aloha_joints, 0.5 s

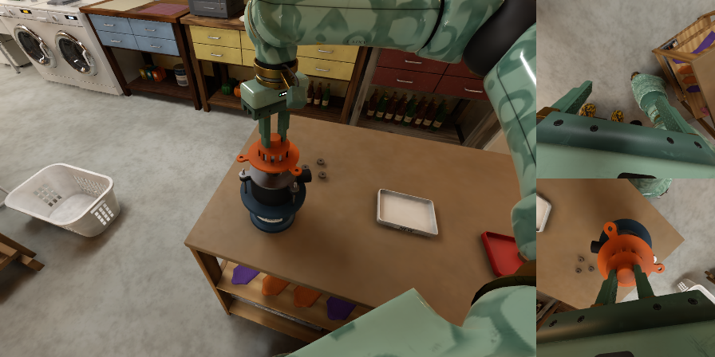R joints 109 41 -97 102 136 -110 86, 466 -189 276, 0 0 -100, -17 99 0, 28. L joints 131 71 -106 104 154 -132 82, 404 402 358, 0 0 -100, 0 -100 0, 110. Torso joints 388. Base. Head -23 48. Camera 122 -31 573, 61 -26 -74, -39 -92 0
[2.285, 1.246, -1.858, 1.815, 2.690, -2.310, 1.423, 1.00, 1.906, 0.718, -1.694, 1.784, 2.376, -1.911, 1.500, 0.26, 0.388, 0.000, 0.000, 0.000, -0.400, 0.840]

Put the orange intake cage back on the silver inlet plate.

[2.285, 1.247, -1.858, 1.815, 2.689, -2.309, 1.423, 1.00, 1.865, 0.724, -1.695, 1.789, 2.330, -1.883, 1.486, 0.00, 0.388, 0.000, 0.000, 0.000, -0.400, 0.840]
